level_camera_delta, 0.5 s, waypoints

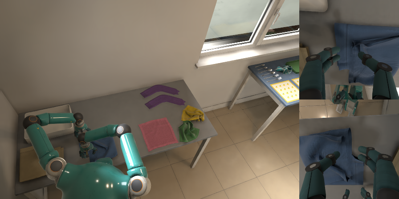R -348 1469 699, 1 100 0, -94 1 -34, 44, tips 0 -31 145, 12 30 146, -12 30 146. L -424 1473 862, -1 100 0, 94 1 34, 44, tips 0 31 146, 12 -30 147, -12 -30 147. Base. Camera 1567, 5 76 65, 100 -7 0

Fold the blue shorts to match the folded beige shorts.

R515487522500500500501t500500500i500501500m500501500 L516485506500500500501t500500500i500500500m500499500
